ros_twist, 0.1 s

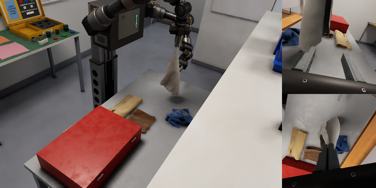R 496 13 407, 0 0 -100, 76 65 0, 2. L 444 151 147, 5 -98 -17, -100 -6 0, 59. Base. Camera 1027 -1113 941, -45 66 -60, 80 60 7

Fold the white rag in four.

right_twist: {linear: {x: 0.000, y: 0.000, z: 0.000}, angular: {x: 0.00, y: 0.00, z: 0.00}}
right_gripper: {position: 0.003}
left_twist: {linear: {x: 0.000, y: 0.000, z: 0.000}, angular: {x: 0.00, y: 0.00, z: 0.00}}
left_gripper: {position: 0.059}
cmd_vel: {linear: {x: 0.000, y: 0.000}, angular: {z: 0.00}}
